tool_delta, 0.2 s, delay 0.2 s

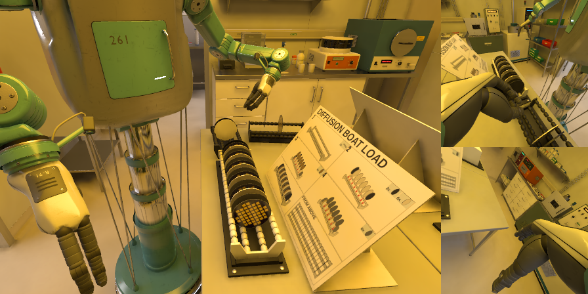R -198 305 226, 0 100 0, 64 0 -77, 96, tips 15 -12 123, 21 106 124, 4 106 125. L 108 314 887, -63 78 7, -2 -10 99, 6, tips 15 -36 124, 21 -58 125, 5 -57 125. Base. Camera 517, 0 50 87, 100 -1 0

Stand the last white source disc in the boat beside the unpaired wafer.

R500500500500500500500 L465543550500513501499t500499500i500501500m500500500 B500500500
